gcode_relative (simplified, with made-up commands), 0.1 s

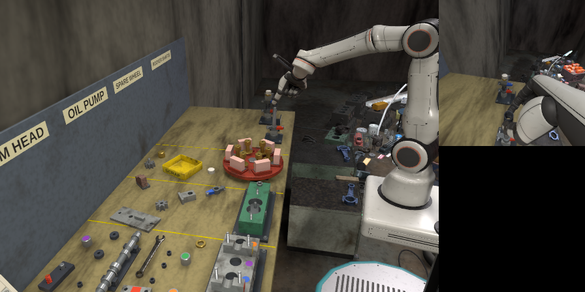R 608 -309 203, 49 0 -87, 0 -100 0, 8, tips 22 46 176, 23 87 178, 10 63 89, -14 61 79, -31 60 72. Camera 247 1145 737, 37 -81 -46, -92 -39 -4

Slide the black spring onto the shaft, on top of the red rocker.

G91 G1 X0.1 Y-0.2 Z-3.3 A0.0 B0.0 C0.0 S0.0
